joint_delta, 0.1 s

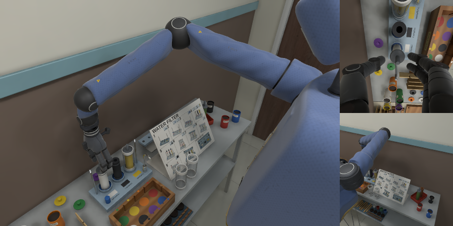R joints 105 -9 -117 81 -63 19 -1, 734 266 1053, 0 0 -100, -100 -4 0, 57, tips 0 -41 177, 15 39 178, -15 39 178. Torso joints 846. Base. Camera 51 558 1822, 54 -60 -58, -74 -68 2

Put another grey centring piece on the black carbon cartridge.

R527516523517478518513501t500500500i500500500m500500500 B500500500
